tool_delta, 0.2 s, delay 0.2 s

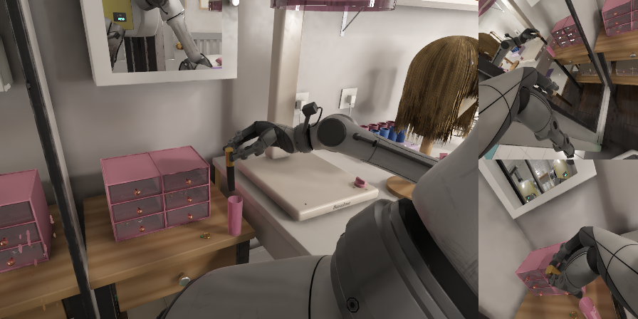R -8 266 628, -85 45 -26, -34 -11 93, 11, tips 16 34 134, 26 61 136, 7 61 135, -11 46 60. L 7 225 105, 0 100 0, 95 0 -31, 104, tips 9 10 133, 25 -112 135, 7 -113 135, -11 -113 131. Camera 1198, 1 41 91, 100 -3 0

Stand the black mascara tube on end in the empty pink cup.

R484509487492509518489t502518494i498489496m500496498r500499501 L500500500500500500500
